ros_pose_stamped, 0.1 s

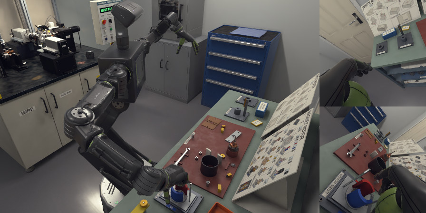R 345 -549 94, 23 11 -97, 40 90 20, 68, tips 15 -11 123, 16 101 125, 6 43 79, -10 40 66, -22 39 60. L 333 301 306, 0 0 -100, -100 0 0, 96, tips 15 12 123, 21 -106 124, 4 -106 125, -13 -107 122, -28 -104 102. Base. Camera 376 -1083 775, -13 84 -53, 99 15 -1
right_pose: {position: {x: 0.3446, y: -0.5487, z: 0.0942}, orientation: {x: 0.213, y: 0.968, z: 0.080, w: 0.103}}
right_gripper: {position: 0.0684}
right_thumb: {thumb_x: 0.0149, thumb_y: -0.0109, thumb_z: 0.1234}
right_index: {index_x: 0.0162, index_y: 0.1015, index_z: 0.1252}
right_middle: {middle_x: 0.0061, middle_y: 0.0434, middle_z: 0.0786}
right_ring: {ring_x: -0.0099, ring_y: 0.0403, ring_z: 0.0660}
right_little: {little_x: -0.0216, little_y: 0.0388, little_z: 0.0597}
left_pose: {position: {x: 0.3326, y: 0.3014, z: 0.3064}, orientation: {x: 0.708, y: -0.707, z: -0.001, w: 0.001}}
left_gripper: {position: 0.0960}
left_thumb: {thumb_x: 0.0150, thumb_y: 0.0120, thumb_z: 0.1231}
left_index: {index_x: 0.0211, index_y: -0.1057, index_z: 0.1242}
left_middle: {middle_x: 0.0040, middle_y: -0.1062, middle_z: 0.1253}
left_ring: {ring_x: -0.0126, ring_y: -0.1069, ring_z: 0.1215}
left_little: {little_x: -0.0282, little_y: -0.1044, little_z: 0.1022}
base: {forward: 0.0000, left: 0.0000, turn_left: 0.000}

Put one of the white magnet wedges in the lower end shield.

right_gripper: {position: 0.0719}
right_thumb: {thumb_x: 0.0148, thumb_y: -0.0126, thumb_z: 0.1230}
right_index: {index_x: 0.0149, index_y: 0.1053, index_z: 0.1240}
right_middle: {middle_x: 0.0060, middle_y: 0.0434, middle_z: 0.0746}
right_ring: {ring_x: -0.0099, ring_y: 0.0404, ring_z: 0.0659}
right_little: {little_x: -0.0215, little_y: 0.0387, little_z: 0.0598}
left_pose: {position: {x: 0.3327, y: 0.3014, z: 0.3064}, orientation: {x: 0.708, y: -0.707, z: 0.000, w: 0.001}}
base: {forward: 0.0001, left: 0.0001, turn_left: 0.000}
